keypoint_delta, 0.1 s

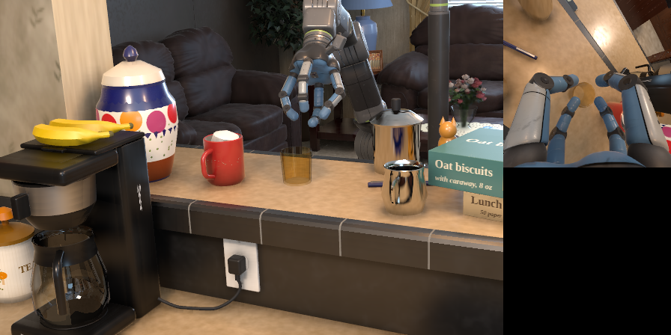R 92 318 1450, -19 73 -66, -94 6 34, 41, tips 0 -29 146, 28 0 146, 0 28 146, -28 0 146. Camera 456, -2 28 96, 100 6 0

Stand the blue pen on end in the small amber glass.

R506510493556484496543501476t500499500i502500500m500501500r498500500
